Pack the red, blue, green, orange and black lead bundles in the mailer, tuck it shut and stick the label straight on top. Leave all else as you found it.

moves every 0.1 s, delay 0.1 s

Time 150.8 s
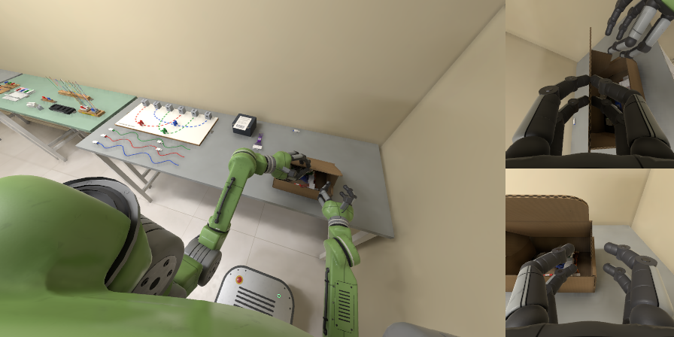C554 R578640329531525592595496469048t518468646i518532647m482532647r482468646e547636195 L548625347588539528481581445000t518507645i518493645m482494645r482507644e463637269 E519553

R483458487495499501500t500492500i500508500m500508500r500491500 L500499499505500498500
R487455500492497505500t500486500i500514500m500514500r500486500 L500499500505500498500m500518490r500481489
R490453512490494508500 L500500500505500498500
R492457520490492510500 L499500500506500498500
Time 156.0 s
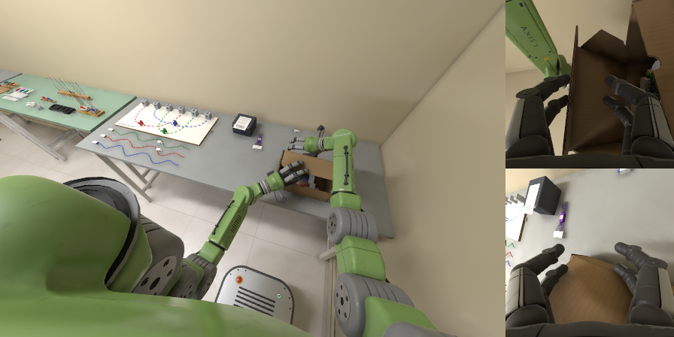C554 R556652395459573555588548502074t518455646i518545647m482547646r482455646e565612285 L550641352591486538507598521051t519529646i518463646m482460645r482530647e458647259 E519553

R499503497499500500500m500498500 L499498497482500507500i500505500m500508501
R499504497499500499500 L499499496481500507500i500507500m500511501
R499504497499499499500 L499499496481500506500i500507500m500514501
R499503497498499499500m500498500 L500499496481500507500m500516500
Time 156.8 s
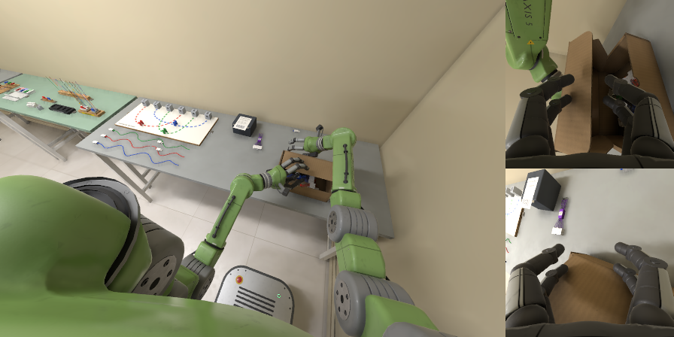C554 R556653395460575553590544506074t518455646i518545647m482546646r482455646e565611287 L549639349590523536489594468044t519529646i518469646m482464647r482530647e459643260 E519553

R498504497498498498500 L500506497487500505500m500516498
R499504497498499499500m500496500 L500506499492501503500m500514498
Lm500510499
Lm500506499
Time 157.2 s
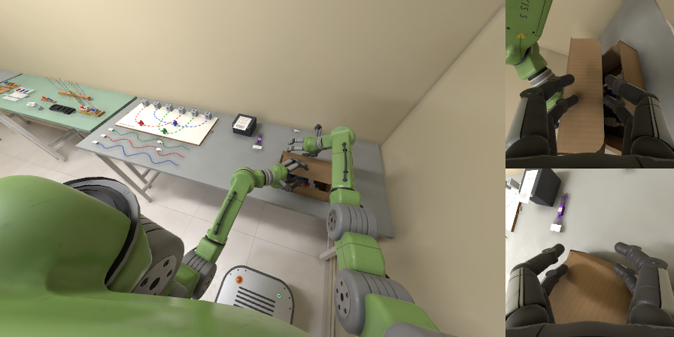C554 R555653395460576551590542509074t518455646i518545647m482546646r482455646e564610288 L548640348589531533485588456044t519529646i518469646m482475646r482530647e459643262 E519553

Lm500503500
L500505500m500501500
R498504497499498499500m500496500 L500510500498500501500m500499500
R498506496498496497500 L500516499497500501500m500498500
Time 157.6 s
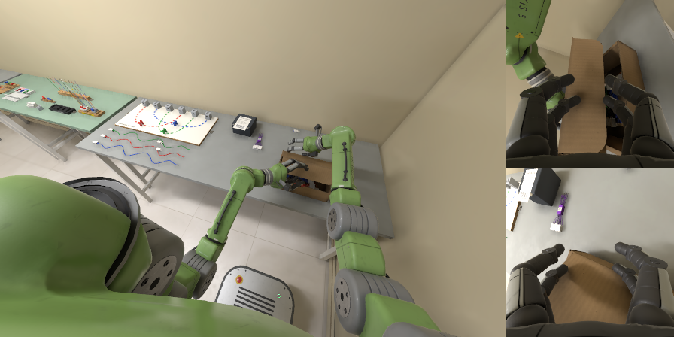C554 R555653394460577550591542509074t518455646i518545647m482546647r482455646e564610288 L548640348589532532485588455044t519529646i518469646m482477646r482530647e459643262 E519553

R498506496497495496500 L500519497m500497501
R497507496497496496500 L499519495m500497501
R497507496498497495500 L498519494m500496501
R497507496498497495500 L499519494m500495501
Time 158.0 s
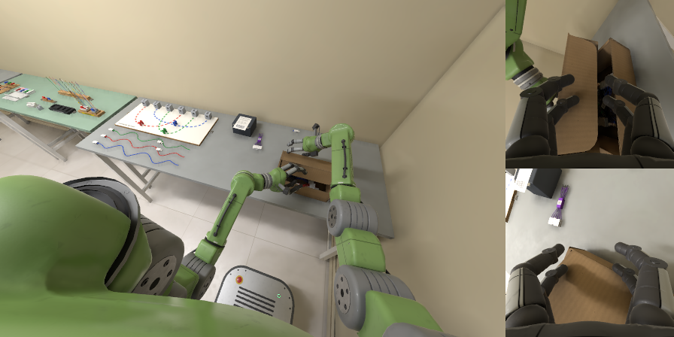C554 R555654394461580546592536515074t518455646i518545647m482545647r482455646e564608290 L548647346589533532485587453044t519529646i518469646m482475646r482530647e458643259 E519553

R497507496498497495500 L499517495m500494502
R497507496499498495500 L499517495m500494502
R498507496499499495500 L499517495m500494502
R498507496499499495500r500500501 L499516496m500494501
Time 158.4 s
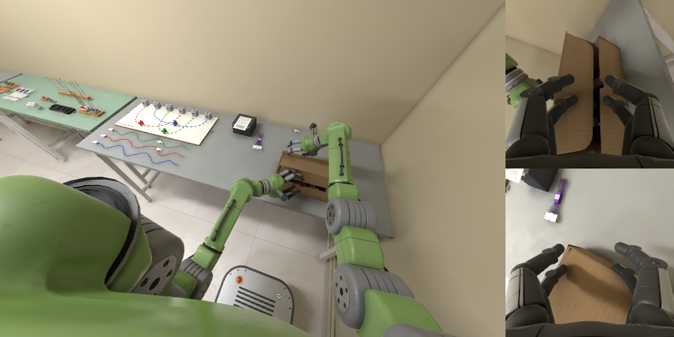C554 R554655394465583544594531518074t518455646i518545647m482545647r482455646e563608290 L547654344589533532485587453044t519529646i518469646m482473646r482530647e456644256 E519553

R497507497499499495500 L500514496m500494501
R497507497499499496500 L500513495
R497508497499499495500 L499510495
R497508497499500494500 L498507494
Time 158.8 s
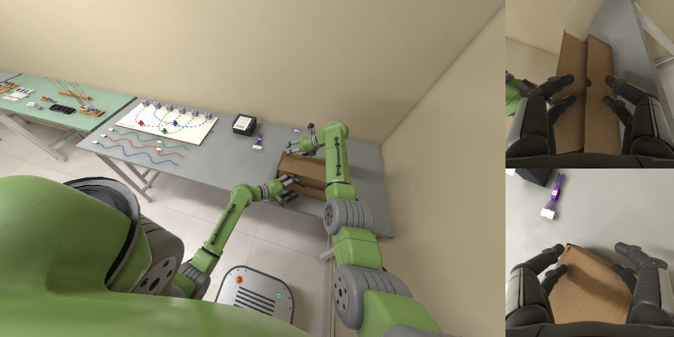C554 R554655394468584543595526519074t518455646i518545647m482545647r482455646e561608291 L546660342589533532485587453044t519529646i518469646m482470647r482530647e455644253 E519553

R497509497499500494500 L496502492
R497510497499501494500 L494498490
R497510497499501493500 L489495488m500501500
R497509497500501493500r500502501 L485491488m500503499
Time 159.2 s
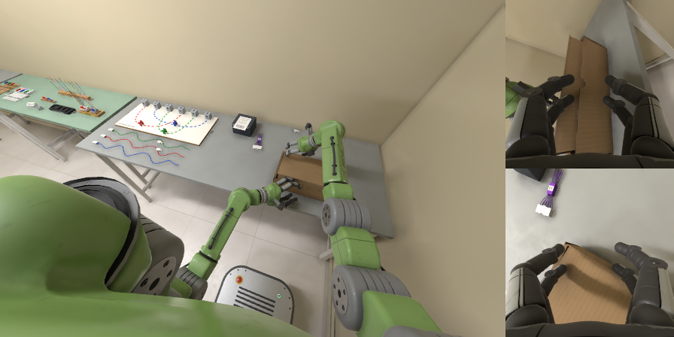C554 R553656393474587542596519519074t518455646i518545647m482544647r482454646e559608291 L544661338589533532484587453044t519529646i518469646m482467647r482530647e453644249 E519553

R498509498 L482489490
Rm500498500 L483488493
R499507498499501498500r500503501 L490492497m500501500
Rm500499500
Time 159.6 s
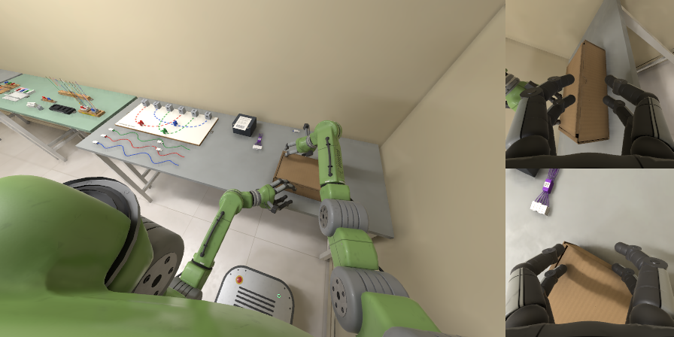C553 R553656394478588543597515519074t518455646i518545647m482544647r482454646e559608291 L537656335589533532484587453044t519529646i518469646m482469647r482530647e452642244 E519553

hold
hold
R499504499m500499501r500503502 L496500503500500501500
R499500499 L491500508500499501500t500498500i500502500m500503500r500497500
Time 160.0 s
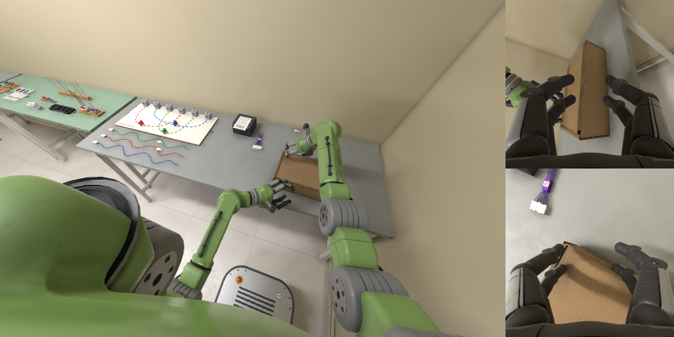C554 R553656393478588542597515519074t518455646i518545647m482544647r482454646e558608291 L536656335589534531484587453044t519529646i518469646m482470647r482530647e452642245 E519553

R500492500501500499500r500503501e500501500 L484500516500498501500t500496500i500508500m500508500r500495500
R501484501501500500500e501497502 L477500524501498501500t500496500i500510500m500505500r500495500
R503478500501499500500m500500499r500500499e503494503 L471499529502497502500t500496500i500504500m500505500r500495500
R505478498502496500500t500503500i500498500m500498499r500501499 L468499532501496502500t500496500i500504500m500505500r500495500
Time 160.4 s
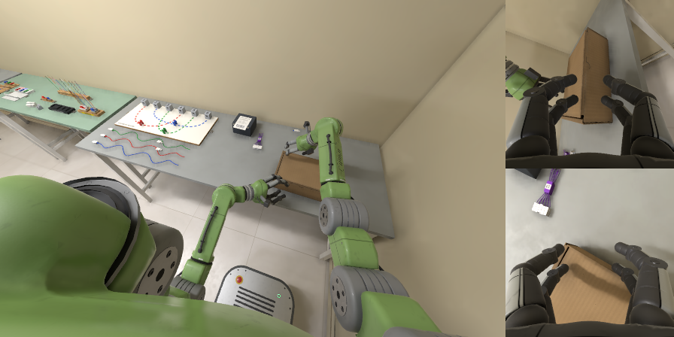C554 R553653393478588542597515519074t518455646i518545647m482544648r482457648e559607291 L530656342588535533484587453035t519526646i518475646m482475647r482526647e455643247 E519553

R510483493503492501500t500508500i500492500m500493499r500506499 L466499535501496502500t500496500i500503500r500495500
R514489489504489501500t500512500i500488500m500488500r500512500 L465499537502495503500t499500500i500501500m500501500r500499500
R517493488505487500500t500512500i500488500m500488500r500512500 L468500537502494505500t500495499i500507498m500507498r500492498
R519496486505485500500t500512500i500488500m500488500r500512500 L472499537501492506500t500499500i500501500m500501500r500499500
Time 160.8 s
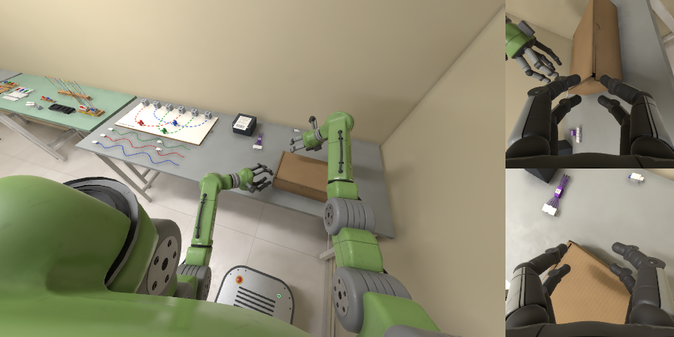C554 R558645390472585543593514533057t518464647i518537647m482536647r482464647e563607288 L513656359584537540484587454028t518522646i518479646m482479647r482521647e458644259 E519553

R521497485505484501500t500512500i500488500m500488500r500513500 L474497540502489507500t500496499i500506499m500507498r500493498
R521497485506484501500t500511500i500488500m500489500r500511500 L475497542502487509500t500491497i500513496m500514495r500486495
R521497486506484501500t500505499i500492498m500493498r500508498 L477496542502486509500t500500501i500498501m500498501r500502501
R520497486505484501500t500501500i500498500m500498500r500502500 L478496541503486509500r500506502
